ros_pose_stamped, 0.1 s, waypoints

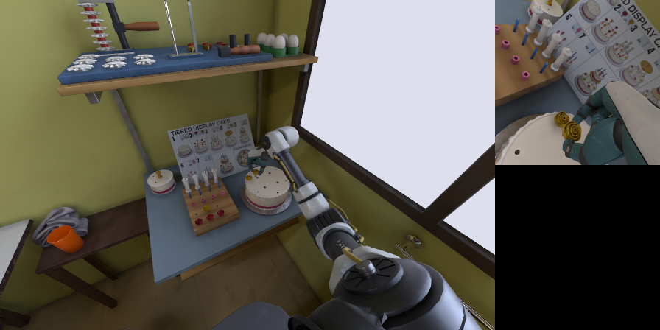R 542 -390 169, 0 0 -100, 93 38 0, 13, tips 15 27 124, 16 65 125, 7 45 63, -10 42 56, -22 42 52. Base. Head -32 40. Camera 64 -51 699, 65 -40 -65, -53 -85 0
pose: {position: {x: 0.5416, y: -0.3902, z: 0.1690}, orientation: {x: -0.557, y: -0.830, z: -0.001, w: 0.003}}
gripper: {position: 0.0128}
thumb: {thumb_x: 0.0151, thumb_y: 0.0271, thumb_z: 0.1243}
index: {index_x: 0.0156, index_y: 0.0647, index_z: 0.1254}
middle: {middle_x: 0.0067, middle_y: 0.0451, middle_z: 0.0626}
ring: {ring_x: -0.0103, ring_y: 0.0415, ring_z: 0.0565}
little: {little_x: -0.0218, little_y: 0.0415, little_z: 0.0515}
base: {forward: 0.0000, left: 0.0000, turn_left: 0.000}
head: {pan: -0.558, tilt: 0.700}

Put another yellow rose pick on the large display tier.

pose: {position: {x: 0.5489, y: -0.4569, z: 0.1639}, orientation: {x: -0.614, y: -0.789, z: -0.001, w: 0.003}}
gripper: {position: 0.0000}
thumb: {thumb_x: 0.0160, thumb_y: 0.0402, thumb_z: 0.1212}
index: {index_x: 0.0173, index_y: 0.0521, index_z: 0.1219}
middle: {middle_x: 0.0067, middle_y: 0.0451, middle_z: 0.0625}
ring: {ring_x: -0.0102, ring_y: 0.0434, ring_z: 0.0555}
little: {little_x: -0.0211, little_y: 0.0407, little_z: 0.0522}
base: {forward: -0.0006, left: 0.0007, turn_left: 0.000}
head: {pan: -0.554, tilt: 0.702}
